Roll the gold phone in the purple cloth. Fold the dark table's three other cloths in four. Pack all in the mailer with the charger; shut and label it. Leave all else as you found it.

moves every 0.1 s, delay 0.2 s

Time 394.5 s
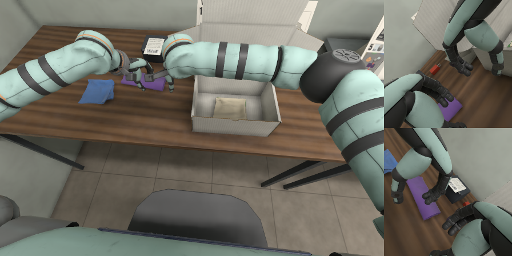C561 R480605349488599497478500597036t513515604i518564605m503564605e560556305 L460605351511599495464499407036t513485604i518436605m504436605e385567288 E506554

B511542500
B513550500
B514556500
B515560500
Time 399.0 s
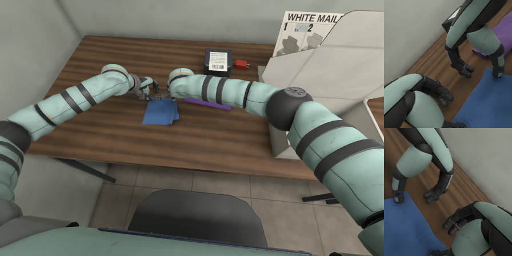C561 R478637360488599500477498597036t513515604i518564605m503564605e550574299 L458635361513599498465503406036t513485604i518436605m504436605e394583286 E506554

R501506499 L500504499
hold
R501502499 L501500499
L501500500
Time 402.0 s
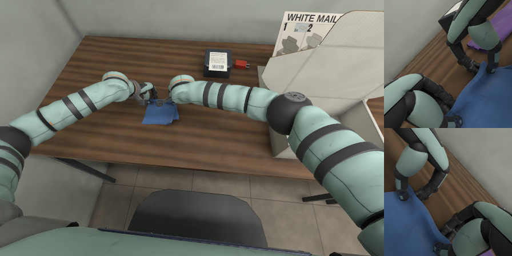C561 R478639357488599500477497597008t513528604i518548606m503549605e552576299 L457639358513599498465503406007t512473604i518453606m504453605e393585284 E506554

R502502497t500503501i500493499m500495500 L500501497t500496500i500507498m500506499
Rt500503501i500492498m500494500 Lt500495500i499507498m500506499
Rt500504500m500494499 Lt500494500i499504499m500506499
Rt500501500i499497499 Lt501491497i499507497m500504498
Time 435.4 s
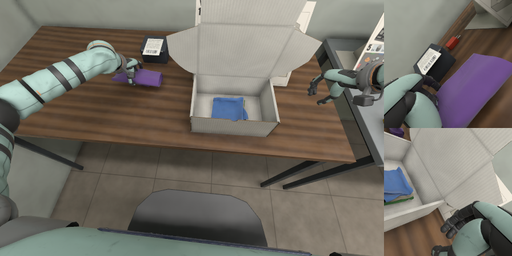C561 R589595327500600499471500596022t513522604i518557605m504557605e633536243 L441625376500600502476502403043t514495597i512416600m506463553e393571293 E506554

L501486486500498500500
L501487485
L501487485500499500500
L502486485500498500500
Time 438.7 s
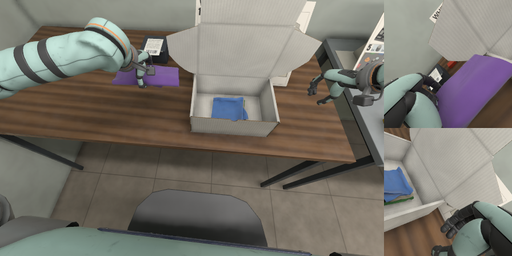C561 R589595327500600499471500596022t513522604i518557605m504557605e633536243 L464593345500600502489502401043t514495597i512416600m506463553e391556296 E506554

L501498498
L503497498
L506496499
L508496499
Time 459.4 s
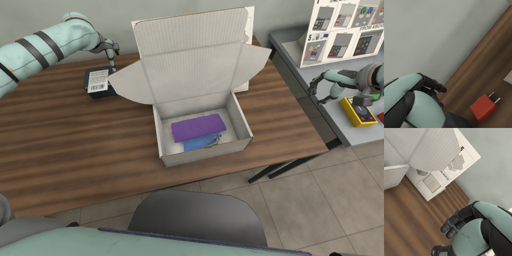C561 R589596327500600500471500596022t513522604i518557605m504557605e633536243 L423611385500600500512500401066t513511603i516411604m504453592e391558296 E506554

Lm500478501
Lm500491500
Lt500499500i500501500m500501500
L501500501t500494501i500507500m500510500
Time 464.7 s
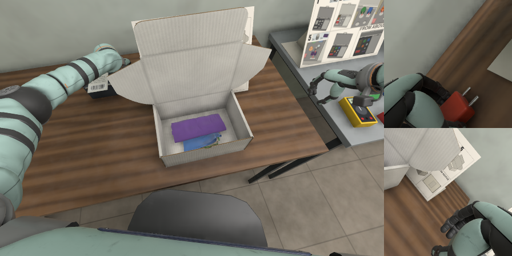C561 R589596327500600500471500596022t513522604i518557605m504557605e633536243 L427638393499600501511501401031t513484605i517441605m503440605e407573302 E506554

L500474499
L499471497
L499470496500500499500
L499470494e489483498
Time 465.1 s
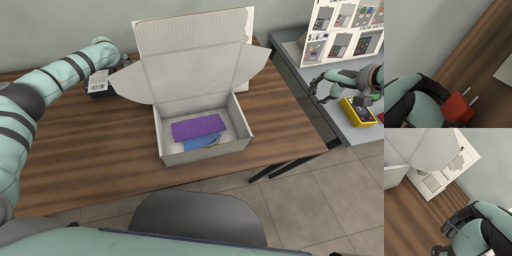C561 R589596327500600500471500596022t513522604i518557605m504557605e633536243 L427630393499600500512500401031t513484605i517441605m503440605e403569302 E506554

L498470492
L496471490
L494473488
L493475486
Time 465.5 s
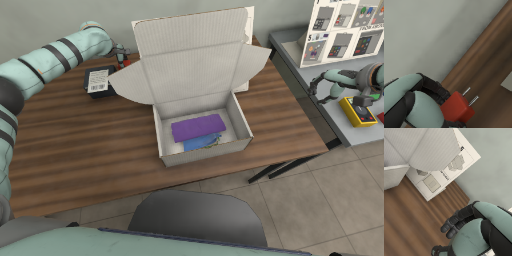C561 R589596327500600500471500596022t513522604i518557605m504557605e633536243 L427617391500600500512500401031t513484605i517441605m503440605e397562300 E506554

L492478485
L493483488
L495489492
L498494495
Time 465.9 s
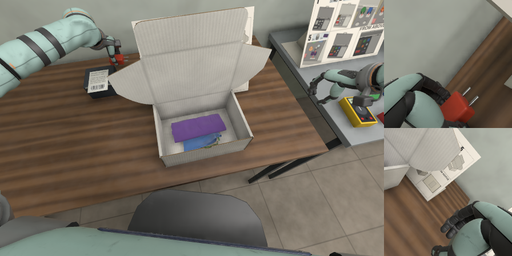C561 R589596327500600500471500596022t513522604i518557605m504557605e633536243 L424607385500600500512500401031t513484605i517441605m503440605e391556296 E506554

hold
hold
B500499501
B497493510
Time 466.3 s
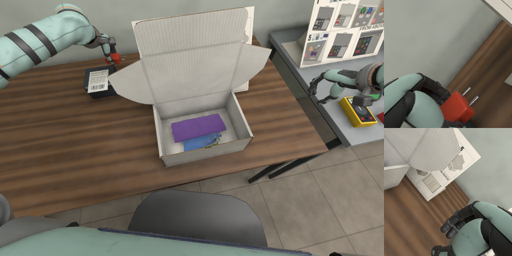C561 R589596327500600500471500596022t513522604i518557605m504557605e633536243 L423606384500600500512500401031t513484605i517441605m503440605e390556295 E506554

L500498499 B491482526
B486471542
B483462554
B481457561
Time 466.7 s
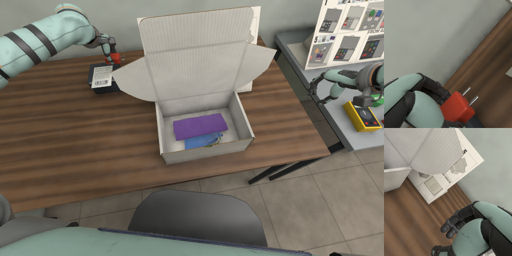C562 R590595326501600500471501596022t513522604i518557605m504557605e635535241 L424606383501600499512499401031t513484605i517441605m503440605e391555293 E506554

B480457561
B482461555
B486469544
B491480529
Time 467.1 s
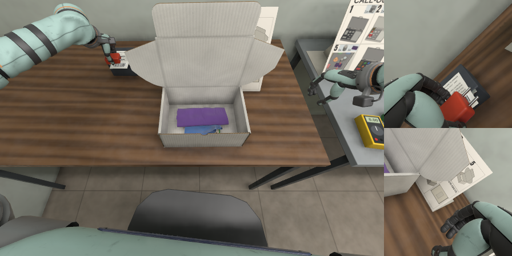C561 R589596328500600500471500596022t513522604i518557605m504557605e632536244 L422605384500600500512500401031t513484605i517441605m503440605e389556296 E506554

hold
hold
Lt500479495i500514497m501508498
hold
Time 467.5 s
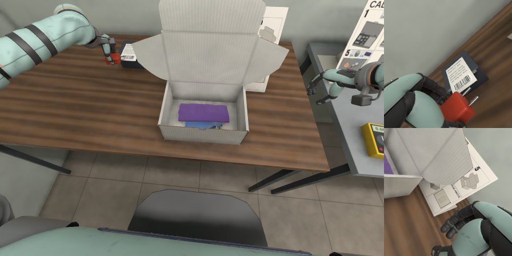C561 R588596328500600500471500596022t513522604i518557605m504557605e632536244 L422606384500600500512500401031t513484605i517441605m503440605e389556295 E506554

hold
hold
hold
hold
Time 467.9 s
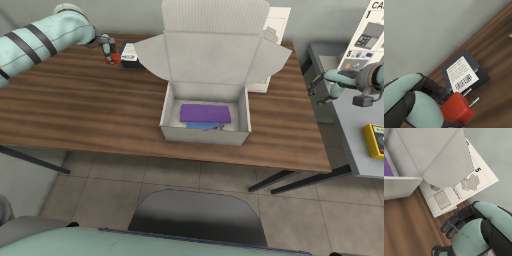C561 R589596327500600500471500596022t513522604i518557605m504557605e633536243 L423606384500600500512500401031t512484605i518441605m504440605e390556295 E506554

hold
hold
L501498494
L502497487500501500500t503479494
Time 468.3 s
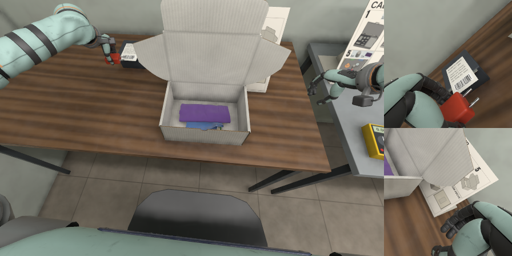C561 R589596327500600500471500596022t513522604i518557605m504557605e633536243 L423606383500600500512500401031t512484605i518441605m504440605e390556295 E506554

L504496477499502500500
L507496469499502500500
L510496465499503500500
L512496463498503500500
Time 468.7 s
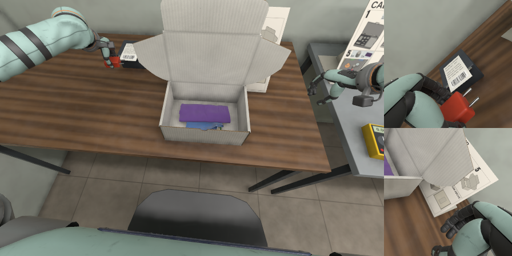C561 R589596327500600500471500596022t513522604i518557605m504557605e633536243 L425605375500600499510499400031t513484604i518441605m504440605e385554290 E506554

L514496464498503499500
L516496466498503499500
L517496469498503500500
L519497471498503500500
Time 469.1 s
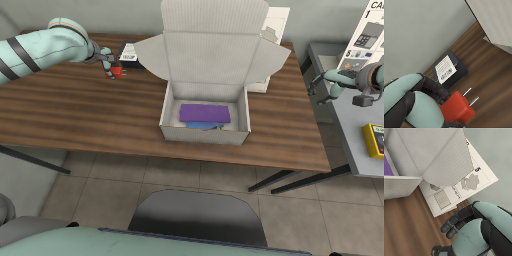C561 R589596327500600500471500596022t513522604i518557605m504557605e633536243 L431604360500600498505498400031t513484604i518441605m504440605e380550284 E506554

L520498474498503500500
L521498477498503500500
L524498480498503500500
L527498482498502499500
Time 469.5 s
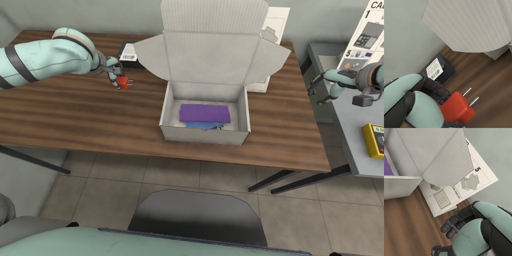C561 R589596327500600500471500596022t513522604i518557605m504557605e633536243 L440603349500600495500495400031t513484604i518441605m504440605e379550284 E506554

L530498483498501499500
L532499484499502500500
L534499485499502500500
L536498487498502500500
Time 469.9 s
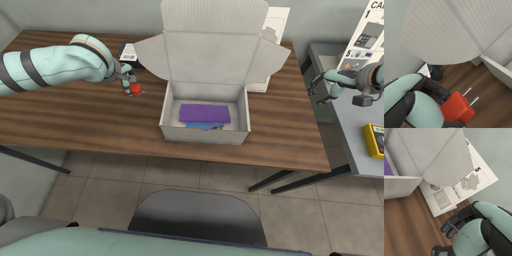C561 R589596327500600500471500596022t513522604i518557605m504557605e633536243 L455603340500600493497493400031t513484604i518441605m504440605e384552290 E506554

L537498487
L537498487499501500500
L536499488498502500500
L534499489
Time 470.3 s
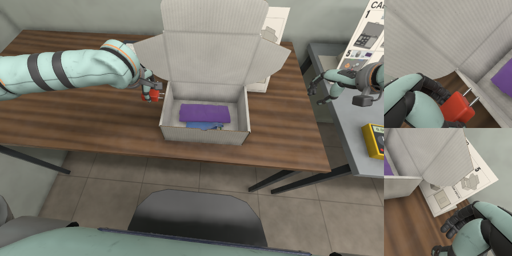C561 R589596327500600500471500596022t513522604i518557605m504557605e633536243 L469603336499600491495491400031t513484604i518441605m504440605e395555300 E506554

L533501489499501499500
L533503489499502499500
L532506490
L532509490499501500500
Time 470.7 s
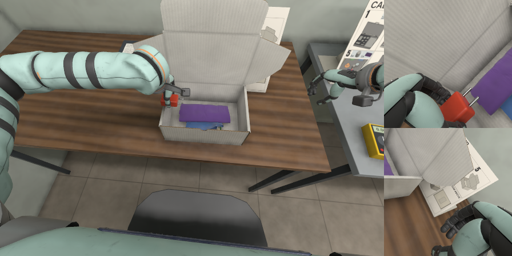C561 R589596327500600500471500596022t513522604i518557605m504557605e633536243 L485604331499599489493489401031t513484604i518441605m504440605e408557308 E506554

L530511491499501500500
L526510492499501500500
L518506495499501499500
L510503497
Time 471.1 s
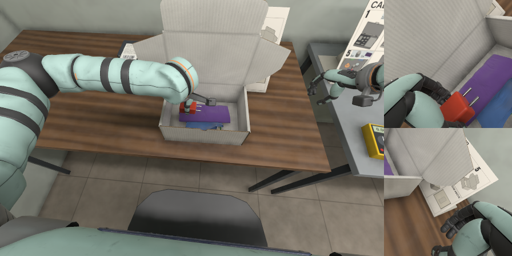C561 R589596327500600500471500596022t513522604i518557605m504557605e633536243 L498609328498599487492487401031t513484604i518441606m504440605e422561312 E506554

L504501498
Lt503479495
hold
hold
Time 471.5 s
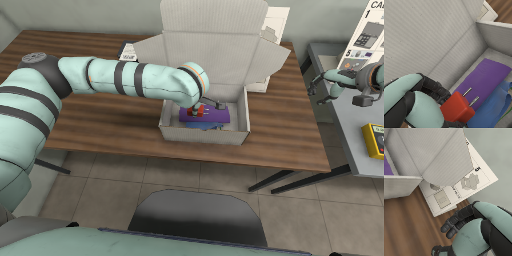C561 R589596327500600500471500596022t513522604i518557605m504557605e633536243 L501611327499599487491487401031t513484604i518441606m504440605e425562313 E506554

hold
hold
L498498499
hold
hold
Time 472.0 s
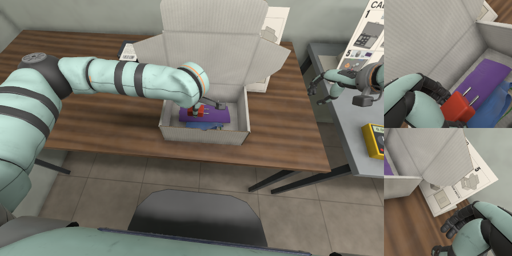C561 R589596327500600500471500596022t513522604i518557605m504557605e633536243 L501611327499599487491487401031t514484604i518441605m504441605e424562313 E506554

hold
L502500498
L505502496499500501500
L509506495497500501500
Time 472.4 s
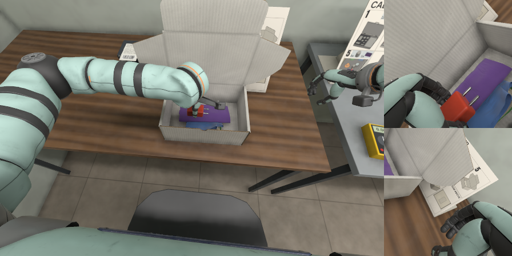C561 R589596327500600500471500596022t513522604i518557605m504557605e633536243 L502611327499599487491487401031t514484604i518441605m504441605e425562313 E506554

L512509494496500500500
L512511493496500500500
L511513495496500500500
L510515496497500500500t500479495i500514496
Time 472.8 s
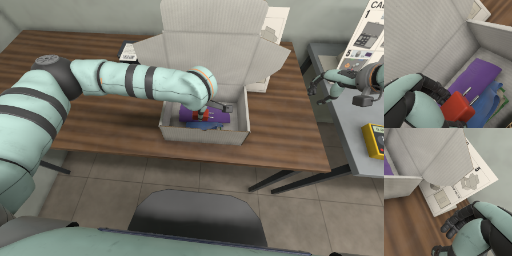C561 R589596327500600500471500596022t513522604i518557605m504557605e633536243 L507615325498598481491481402031t514484604i518441605m504441605e430564313 E506554

L508516497
L506517498
L505517498
L503518498
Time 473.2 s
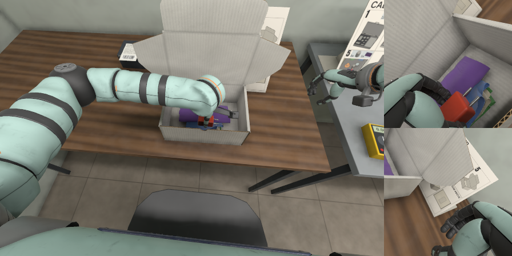C561 R589596327500600500471500596022t513522604i518557605m504557605e633536243 L511623324498598479491478403031t513484604i518441605m504440605e435570313 E506554

L500517498
L499511499
L499507499
hold
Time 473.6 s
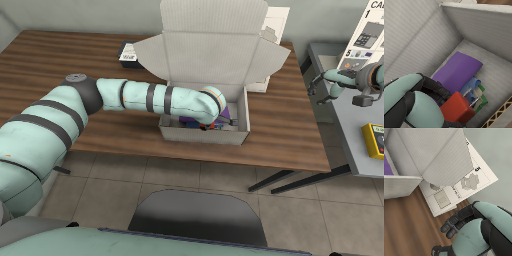C561 R589596327500600500471500596022t513522604i518557605m504557605e633536243 L512631324498598479491479403031t513484604i518442605m504440605e436574311 E506554

hold
hold
Lt503478495m499508498
L499499499
L499501499
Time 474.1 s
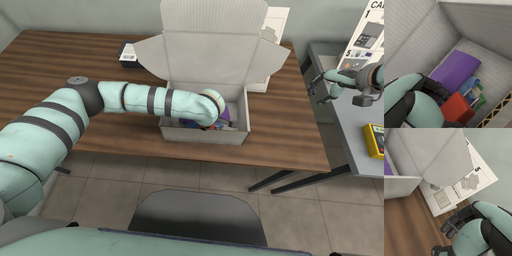C561 R589596327500600500471500596022t513522604i518557605m504557605e633536243 L512632323498598479491479403031t513484604i518441605m504440605e436575311 E506554

L499502500
L499503500
L500503499499500500500
L500502499
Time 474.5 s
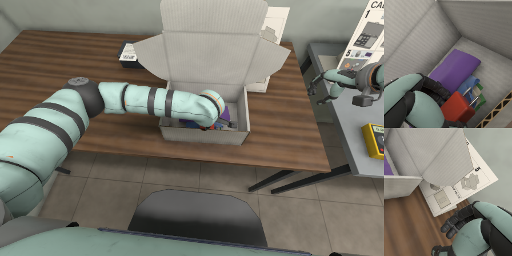C561 R589596327500600500471500596022t513522604i518557605m504557605e633536243 L512633324498598479491478403031t514484605i518441605m503441606e436576310 E506554

L499501499
hold
L499499499
Lt500477494i499515496m501509497
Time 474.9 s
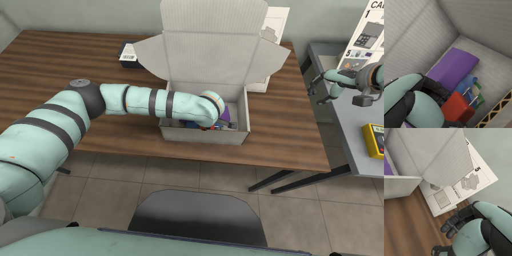C561 R589596327500600500471500596022t513522604i518557605m504557605e633536243 L512634324498597478491478403031t514484605i518441605m503441606e436577310 E506554

hold
hold
hold
hold
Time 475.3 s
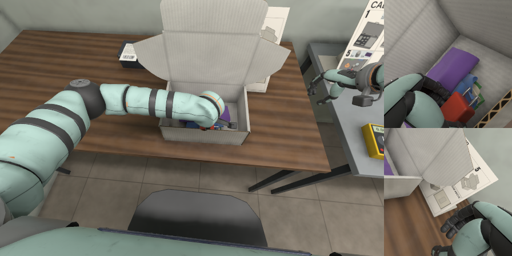C561 R589596327500600500471500596022t513522604i518557605m504557605e633536243 L512634324498598478491478403030t513484605i518442605m503441606e436577310 E506554

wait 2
Lt501478494i499514496
Lt501485497i499507498m500504498
Lt500497499i500498499m500497499
Lt500503500i500492500m500493500
Lt500504500i500492500m500493500
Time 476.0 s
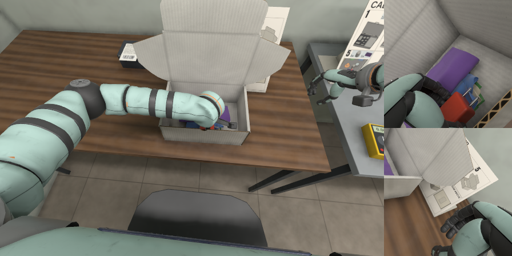C561 R589596327500600500471500596022t513522604i518557605m504557605e633536243 L512634324498598478491478403032t513484605i518440605m503440605e436577310 E506554

Lt500505500i500493500m500494500
Lt500502500i500498500m500498500
Lm500499500
hold
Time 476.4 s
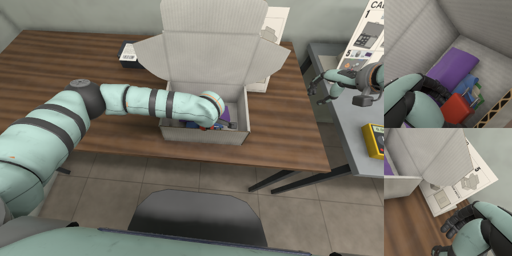C561 R589596327500600500471500596022t513522604i518557605m504557605e633536243 L512634324498598478491478403043t513488604i518432605m503433605e436577310 E506554

hold
L499498499
hold
hold
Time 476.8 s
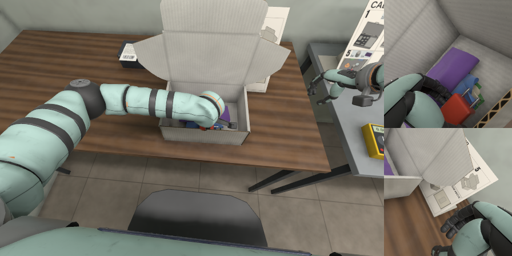C561 R589596327500600500471500596022t513522604i518557605m504557605e633536243 L512634324498598478491478403042t513488604i518433605m503433605e436577310 E506554

hold
L499494499
L499488499
L499480499
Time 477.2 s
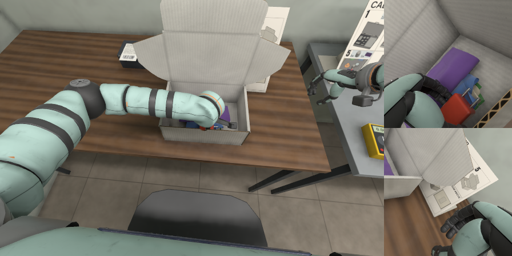C561 R589596327500600500471500596022t513522604i518557605m504557605e633536243 L512633324498598478491478403042t513488604i518433605m503433605e436576310 E506554

L499473500
L498469500502501500500
L496469500503502499500
L493470501504504499500
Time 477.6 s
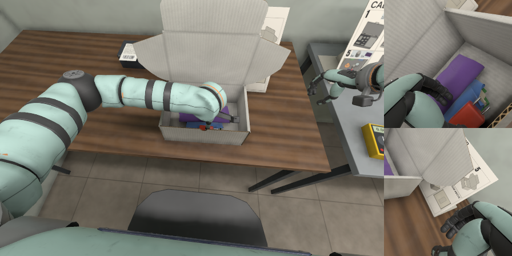C561 R589596327500600500471500596022t513522604i518557605m504557605e633536243 L512621324498598480490480403042t513488604i518433605m503433605e435570313 E506554

L490470503505505499500
L486471504505505499500
L485474505505504500500
L488480504504503500500
